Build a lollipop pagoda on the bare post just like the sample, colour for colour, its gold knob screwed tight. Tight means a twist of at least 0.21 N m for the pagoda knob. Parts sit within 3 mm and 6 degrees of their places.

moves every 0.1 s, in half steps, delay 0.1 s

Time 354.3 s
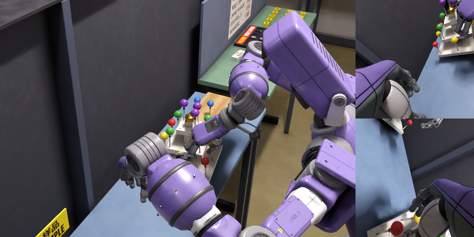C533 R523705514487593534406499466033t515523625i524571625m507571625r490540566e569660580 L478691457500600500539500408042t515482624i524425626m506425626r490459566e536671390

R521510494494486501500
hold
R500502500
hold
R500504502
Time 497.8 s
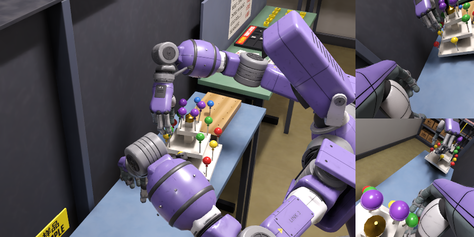C533 R497696536515598508472512405033t515523624i524571625m506571625r490540566e562665571 L478691457500600500539500408042t515482624i524425626m506425626r490459566e536671390

R499494494
R497486494
R495480497
R490482500502510500500
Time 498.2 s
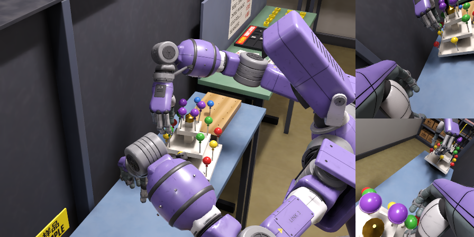C533 R496694535515598508472512405033t515523624i524571625m506571625r490540566e561663569 L478691457500600500539500408042t515482624i524425626m506425626r490459566e536671390

R486488502504522499500
R483496505506532497500
R483502507508536497500e507486505
R485506509508538497500
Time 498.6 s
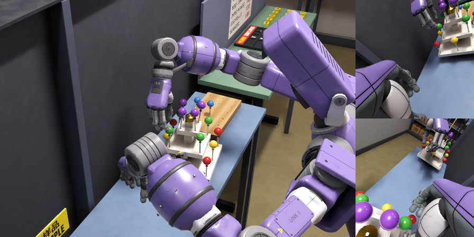C533 R493692536518598508457515411033t515523624i524571625m506571625r490540566e561661568 L478691457500600500539500408042t515482624i524425626m506425626r490459566e536671390

R488506510508538499500
R492508514508540499500
R494510513508540499500
R496510513508540499500
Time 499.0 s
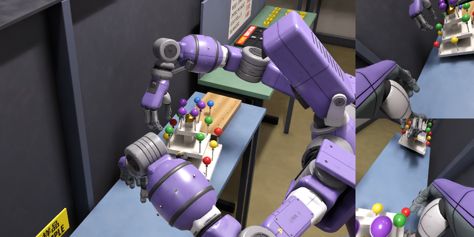C533 R491694538522597508434521428033t515523624i524571625m506571625r490540566e563660572 L478691457500600500539500408042t515482624i524425626m506425626r490459566e536671390

R498508511508538497500
R500508510508538497500
R500510512508540499500e513484514
R500510512508538499500e512482510
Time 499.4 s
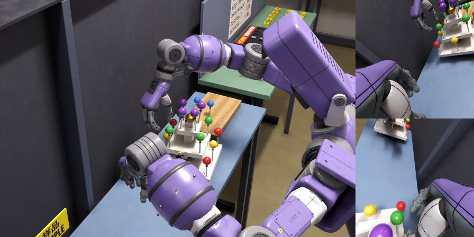C533 R491696540526596507417526450033t515523624i524571625m506571625r490540566e566658575 L478691457500600500539500408042t515482624i524425626m506425626r490459566e536671390

R502508512508538499500
R502508510508538497500
R502508510506540497500
R502510510508540497500
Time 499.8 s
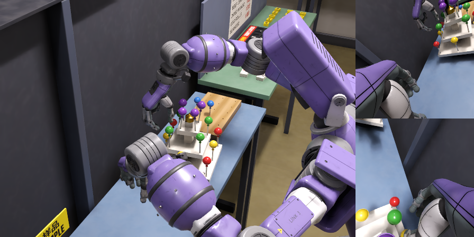C533 R491698543530595504407530476033t515523624i524571625m506571625r490540566e567655576 L478691457500600500539500408042t515482624i524425626m506425626r490459566e536671390

R502510510508538499500
R502510510508538499500
R502508510508540499500
R504508510508538497500e498484488
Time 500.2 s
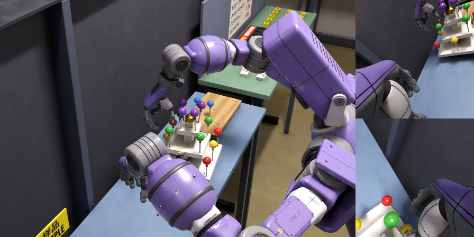C533 R492700545532595500405532505033t515523624i524571625m506571625r490540566e568653575 L478691457500600500539500408042t515482624i524425626m506425626r490459566e536671390

R504510510508538497500e498484486
R504512511508538497500
R502512512508538497500
R502510512508540497500
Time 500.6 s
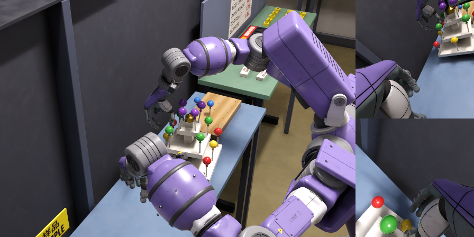C533 R493702547533594496411533533033t515523624i524571625m506571625r490540566e567651572 L478691457500600500539500408042t515482624i524425626m506425626r490459566e536671390

R504512510510538498500
R504514511510538498500
R504514510508538497500
R504516510506536497500
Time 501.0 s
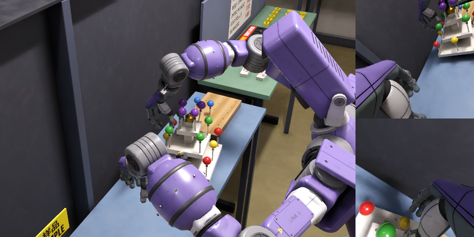C533 R493704549533594492425531558033t515523624i524571625m506571625r490540566e565651569 L478691457500600500539500408042t515482624i524425626m506425626r490459566e536671390

R503516508506530497500e491500483
R501510504504516499500
R500504502502506500500
hold
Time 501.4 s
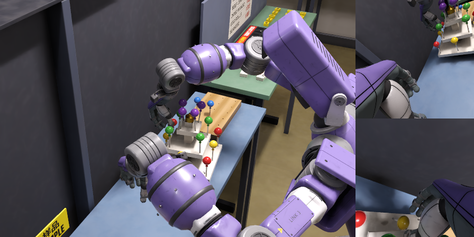C533 R494707550533594489436530571033t515523624i524571625m506571625r490540566e564651567 L478691457500600500539500408042t515482624i524425626m506425626r490459566e536671390

R500500500
R500502500
R502512498
R502524498
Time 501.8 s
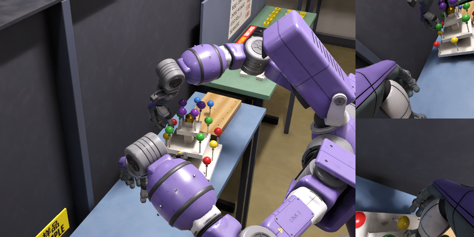C533 R494708550533594489437530571033t515523624i524571625m506571625r490540566e564651567 L478691457500600500539500408042t515482624i524425626m506425626r490459566e536671390

R502528498
R500524500
R496514503
R492506503
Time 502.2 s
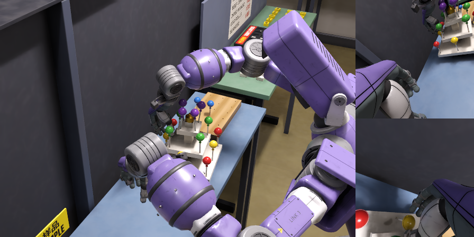C533 R494713550533594489437530571033t515523624i524571625m506571625r490540566e563654568 L478691457500600500539500408042t515482624i524425626m506425626r490459566e536671390

R492502503
hold
hold
hold
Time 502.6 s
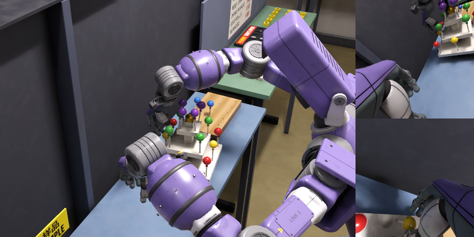C533 R493713550533594489437530571033t515523624i524571625m506571625r490540566e563654567 L478691457500600500539500408042t515482624i524425626m506425626r490459566e536671390

R498498502
R495498505
R495500505
hold
R498500502
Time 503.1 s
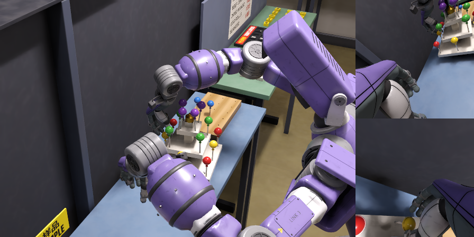C533 R492713551533594489437530571033t515523624i524571625m506571625r490540566e562655567 L478691457500600500539500408042t515482624i524425626m506425626r490459566e536671390

hold
hold
hold
R492478503
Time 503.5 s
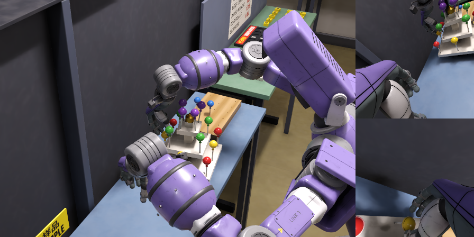C533 R492713551533594489436530571033t515523624i524571625m506571625r490540566e562655567 L478691457500600500539500408042t515482624i524425626m506425626r490459566e536671390

R487458506
R488464512
R495490519
R497504533
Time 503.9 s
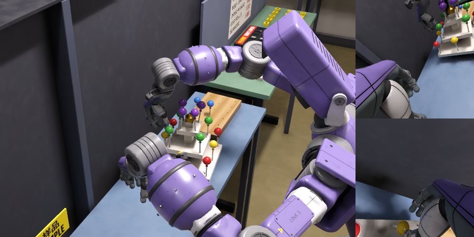C533 R490707553533594489437530571033t515523624i524571625m506571625r490540566e562654565 L478691457500600500539500408042t515482624i524425626m506425626r490459566e536671390

R499508541
R503514530
R508520509e504500511
R510528496e506498509
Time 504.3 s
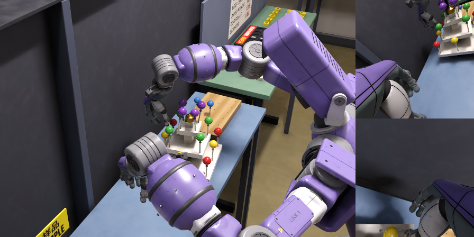C533 R490709559533594489437530571033t515523624i524571625m506571625r490540566e563655568 L478691458500600500539500408042t515482624i524425626m506425626r490459566e536671390

R509530494e504502510
R505522495e501508508
R499510496
R499502494
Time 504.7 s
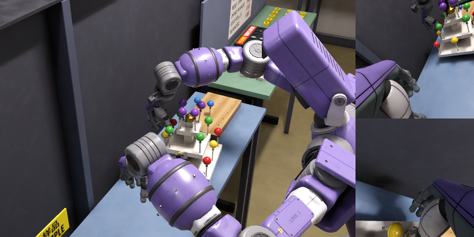C533 R492714558533594489436530571033t515523624i524571625m506571625r490540566e563656570 L478690458500600500539500408042t515482624i524425626m506425626r490459566e536671390

hold
R500500498
hold
hold
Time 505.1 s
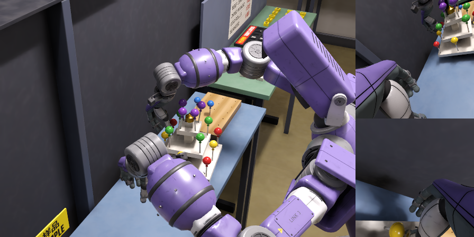C533 R491714558533594489437530571033t515523624i524571625m506571625r490540566e563656569 L478691457500600500539500408042t515482624i524425626m506425626r490459566e536671390

hold
R497500496
R497500494
R497500494
R497500496
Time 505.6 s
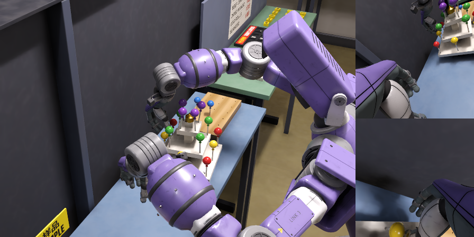C533 R491714557533594490436530571033t515523624i524571625m506571625r490540566e563656569 L478691457500600500539500408042t515482624i524425626m506425626r490459566e536671390

hold
hold
hold
R501498504
R501494506
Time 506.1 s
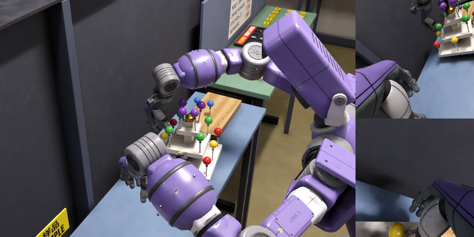C533 R491714557533594489437530571033t515523624i524571625m506571625r490540566e563656568 L478691457500600500539500408042t515482624i524425626m506425626r490459566e536671390

R495474507
R487454506
R490432502501498504500
R500420498504494510500
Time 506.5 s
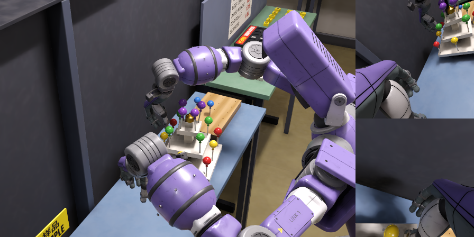C533 R489708558533594489436530571033t515523624i524571625m506571625r490540566e563653566 L478691457500600500539500408042t515482624i524425626m506425626r490459566e536671390

R509404494505492517500e533440513
R520398484506490521500
R535404470506488523500e547450537
R549416453504488526500e547470547
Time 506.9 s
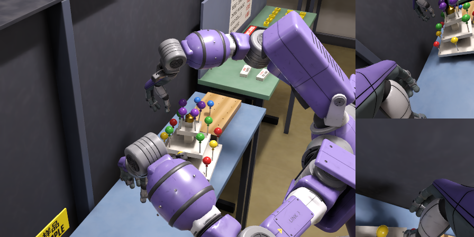C533 R491688556521598495429519568033t515523624i524571625m506571625r490540566e571642571 L478691457500600500539500408042t515482624i524425626m506425626r490459566e536671390

R563434441504488524500e546474543
R569450431504488522500e538482534
R564478434505490517500e522496525
R548504449502494512500
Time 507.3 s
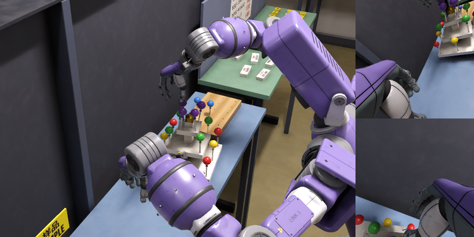C533 R504675543504600499421503561033t515523624i524571625m506571625r490540566e578638579 L478691457500600500539500408042t515482624i524425626m506425626r490459566e536671390

R524510472
hold
R502502498500500498500
hold
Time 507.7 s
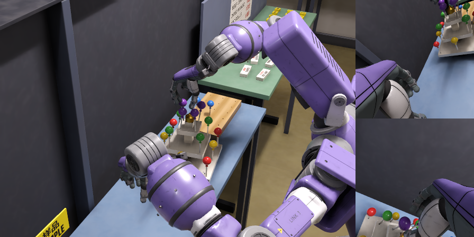C533 R508676538500600500420500560033t515523624i524571625m506571625r490540566e579638579 L478691457500600500539500408042t515482624i524425626m506425626r490459566e536671390

hold
R494508503
R491518506
R491520508
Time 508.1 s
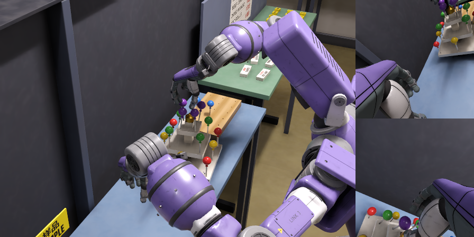C533 R508677539500600500420500560033t515523624i524571625m506571625r490540566e578639579 L478691457500600500539500408042t515482624i524425626m506425626r490459566e536671390

R491518508
R491510506
R490504504
R494500501
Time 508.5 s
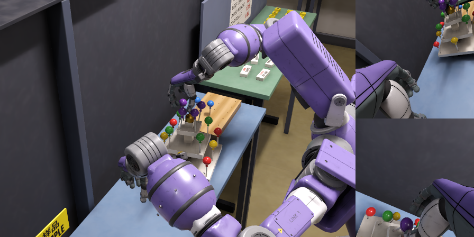C533 R506680540500600500420500560033t515523624i524571625m506571625r490540566e578641580 L478691457500600500539500408042t515482624i524425626m506425626r490459566e536671390

R496500501
hold
hold
hold
